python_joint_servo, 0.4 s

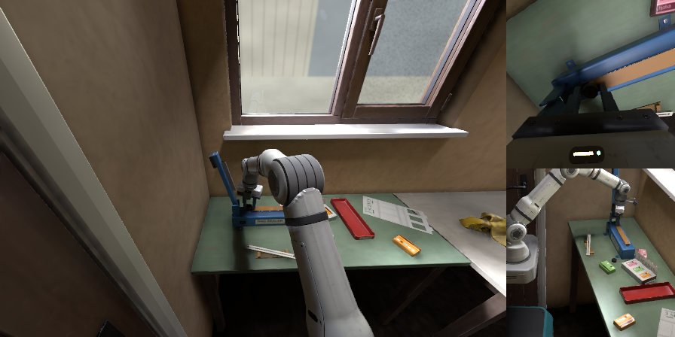R joints -25 40 81 3 59 -148, 622 274 107, -1 4 -100, -14 -99 -4, 36. Torso joints 393. Camera 13 164 688, 85 13 -51, 15 -99 0
arm.servo_j([-0.440, 0.696, 1.409, 0.046, 1.030, -2.587])
arm.gripper.move(0.036)
torso.move(0.393)

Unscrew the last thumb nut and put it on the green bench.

arm.servo_j([-0.442, 0.699, 1.408, 0.043, 1.027, -1.695])
